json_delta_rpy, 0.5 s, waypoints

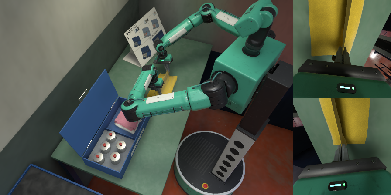R 553 -62 927, -35 -9 -93, 88 32 -36, 2. L 469 137 910, -33 -15 -93, -88 -31 36, 2. Base. Camera -140 946 2135, 41 -46 -78, -75 -66 -1

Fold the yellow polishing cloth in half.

{"right": {"position": {"x": 32.8, "y": 13.9, "z": -29.3}, "rotation": {"roll": -2.7, "pitch": 7.1, "yaw": 0.1}, "grip": 0.00}, "left": {"position": {"x": 28.9, "y": 13.6, "z": -24.0}, "rotation": {"roll": -2.5, "pitch": 7.1, "yaw": -0.1}, "grip": 0.00}}
